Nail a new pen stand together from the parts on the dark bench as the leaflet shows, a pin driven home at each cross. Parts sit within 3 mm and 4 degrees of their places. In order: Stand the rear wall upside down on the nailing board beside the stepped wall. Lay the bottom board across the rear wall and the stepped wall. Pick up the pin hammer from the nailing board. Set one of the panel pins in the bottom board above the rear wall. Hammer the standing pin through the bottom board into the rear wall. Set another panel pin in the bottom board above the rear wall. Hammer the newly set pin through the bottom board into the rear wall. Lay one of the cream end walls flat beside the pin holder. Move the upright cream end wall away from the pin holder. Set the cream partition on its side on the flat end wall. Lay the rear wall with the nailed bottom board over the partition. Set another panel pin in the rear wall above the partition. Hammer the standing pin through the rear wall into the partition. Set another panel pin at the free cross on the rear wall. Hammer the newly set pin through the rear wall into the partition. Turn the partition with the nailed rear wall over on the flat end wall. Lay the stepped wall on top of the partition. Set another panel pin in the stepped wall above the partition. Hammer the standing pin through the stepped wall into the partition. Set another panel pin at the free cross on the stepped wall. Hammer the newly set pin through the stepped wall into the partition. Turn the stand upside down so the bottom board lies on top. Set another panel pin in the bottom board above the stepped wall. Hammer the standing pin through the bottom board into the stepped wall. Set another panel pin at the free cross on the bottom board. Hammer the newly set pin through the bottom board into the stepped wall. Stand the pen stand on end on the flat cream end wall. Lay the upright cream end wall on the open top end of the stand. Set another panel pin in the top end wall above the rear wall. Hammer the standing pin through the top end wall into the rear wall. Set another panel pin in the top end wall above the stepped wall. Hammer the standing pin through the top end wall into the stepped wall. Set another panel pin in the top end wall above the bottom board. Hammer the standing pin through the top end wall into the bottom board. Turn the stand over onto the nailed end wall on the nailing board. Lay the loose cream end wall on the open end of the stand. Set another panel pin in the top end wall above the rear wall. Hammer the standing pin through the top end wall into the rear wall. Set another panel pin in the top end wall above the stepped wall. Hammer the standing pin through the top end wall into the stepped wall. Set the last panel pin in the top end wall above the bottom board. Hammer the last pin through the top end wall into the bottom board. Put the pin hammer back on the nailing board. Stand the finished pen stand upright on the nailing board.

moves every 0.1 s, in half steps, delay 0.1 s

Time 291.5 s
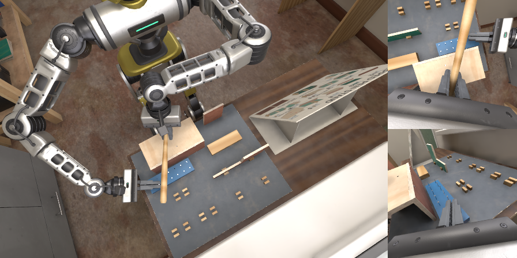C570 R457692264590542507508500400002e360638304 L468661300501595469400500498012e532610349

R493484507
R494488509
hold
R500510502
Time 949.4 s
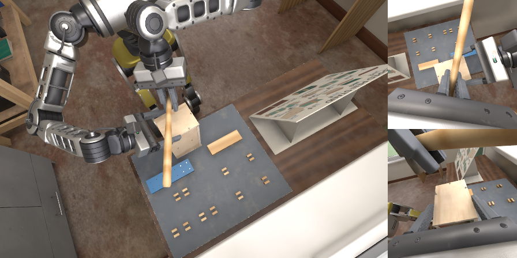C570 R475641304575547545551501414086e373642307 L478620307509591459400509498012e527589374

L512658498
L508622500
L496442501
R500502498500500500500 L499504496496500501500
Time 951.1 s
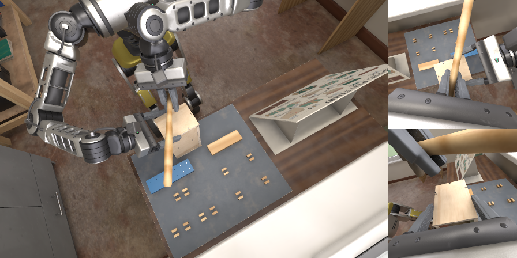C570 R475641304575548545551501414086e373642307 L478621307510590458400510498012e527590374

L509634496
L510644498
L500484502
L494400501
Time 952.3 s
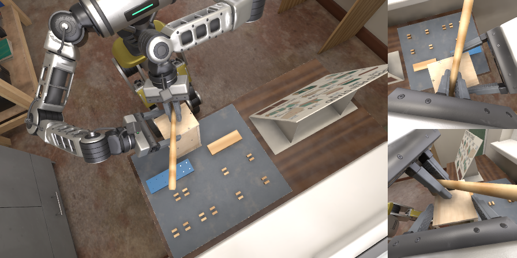C570 R475641304575548545551501414086e373642307 L478636306509590458400509498012e529597373

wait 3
L502494500
L500474500
L498444502
L497428505
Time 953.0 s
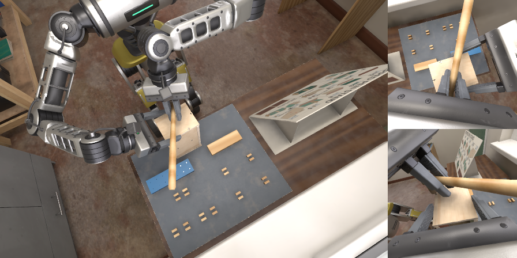C570 R475641304575547546551501414086e373642307 L479633306510590458400510498012e529596373

L499438504
L498456502
L498476502
L500510500
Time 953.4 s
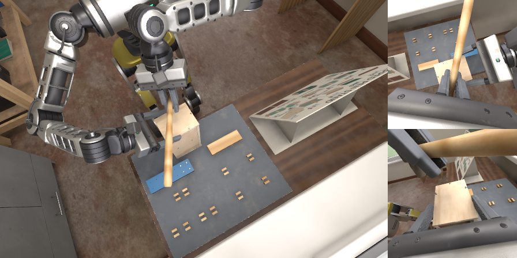C570 R475641304575548546551501414086e373642307 L478621307510590458400510498012e527590374

L507604496
L512668498
L504542501
L495406503
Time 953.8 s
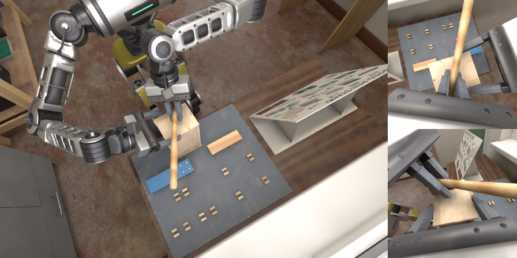C570 R475641305575548545551501414086e373642307 L479637307509591459400508498013e530598374

L492410491
L496490499
L503556495
L503566493
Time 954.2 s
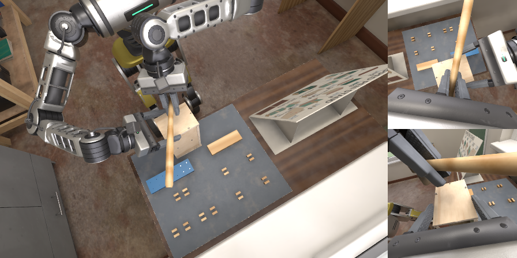C570 R475641304575547546551501414086e373642307 L478629307510590458401510498012e528592374

L500550498
L500530502
L502514502
L502514500
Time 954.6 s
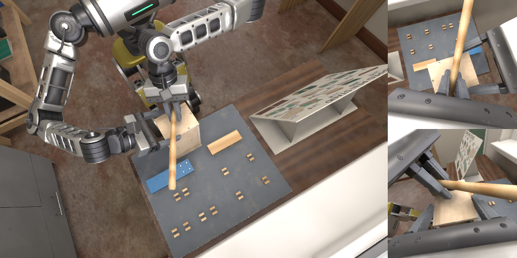C570 R475641305575548546551501414086e373642307 L478636306509590458400509498012e529597373

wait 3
L502496500
L500474500
L500446502
L499428506
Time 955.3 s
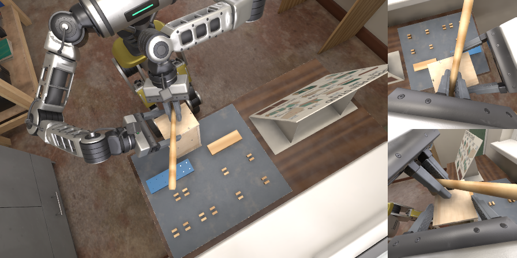C570 R475641304575547546551501414086e373642307 L479635306510590458400509498012e529596373

L497436505
L498454502
L498478500
L500510500
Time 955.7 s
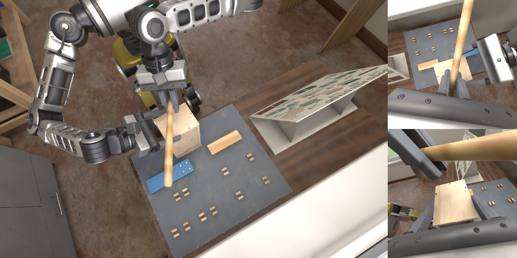C570 R475641304575547546551501414086e373642307 L478622307510590458400510498012e527590374

L508604498
L512666498
L504542499
L494406501500500500500
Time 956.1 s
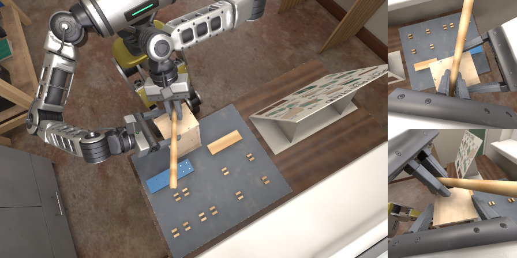C570 R475641304575548545551501414086e373642307 L479637307509590458400509498013e531598374

L492412491
L496490501
L502556498
L503566493
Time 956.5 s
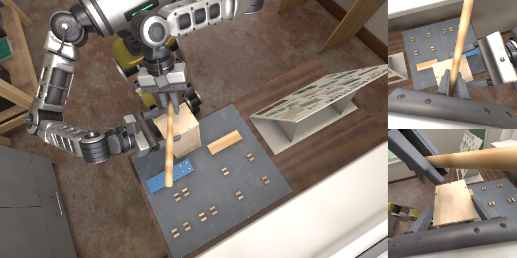C570 R475641304575547546551501414086e373642307 L478627307509590457400509498012e529593374

L502550498
L500530500
L500516500
hold
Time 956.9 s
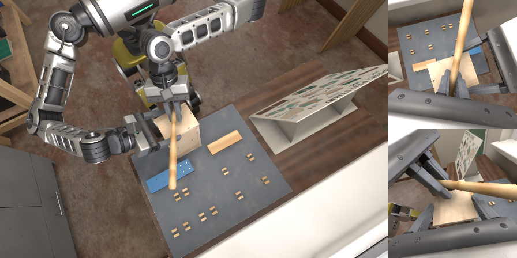C570 R475641304575548546551501414086e373642307 L479637306509590458400509498012e530597373

hold
hold
hold
L502494500
L500472500
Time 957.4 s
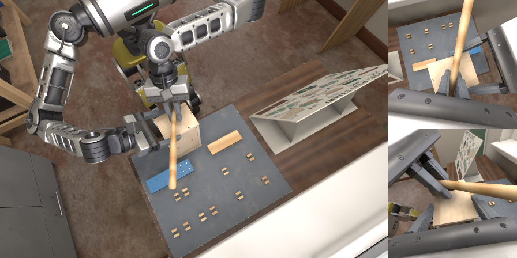C570 R475641304575547546551501414086e373642308 L478637306509590458400509498012e530597373

L498442502
L497424505
L497434505
L498454502
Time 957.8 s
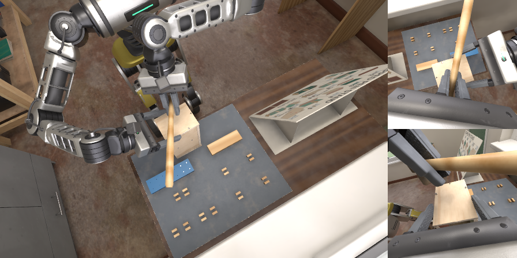C570 R475641304575547546551501414086e373642307 L478625307509590458400509498012e529592374

L500476500
L502510500
L507612496
L512680498
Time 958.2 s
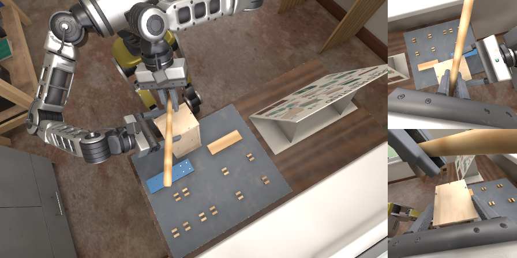C570 R475641304575547546551501414086e373642307 L478624307509590457400509498012e528590374

L504546501
L495400503
L492396491
L494470501
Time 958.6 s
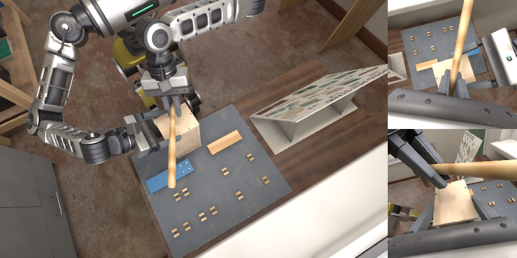C570 R475641304575547546551502414086e373642308 L479625306509590457400509498013e529593374

L502544498
L503562495
L502556498
L502540498
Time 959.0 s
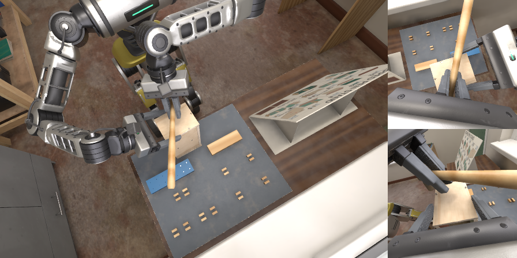C570 R475641304575547546551502414086e373642307 L479633306509590458400509498012e529595374

L502528498
L500518500
hold
L500514500
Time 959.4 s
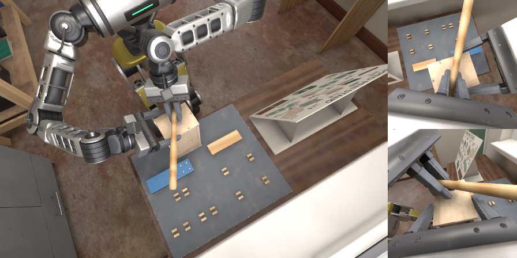C570 R475641304575547546551501414086e373642307 L479637306509590458400509498012e530597374

L500514498
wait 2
L500494500
L500472500
L498442502
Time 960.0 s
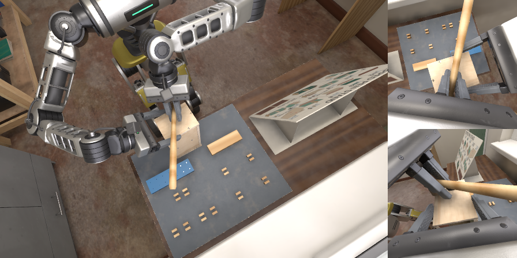C570 R475641304575547546551501414086e373642307 L479636306509590458400509498012e530597373

L497424505
L497434505
L498454502
L500476500
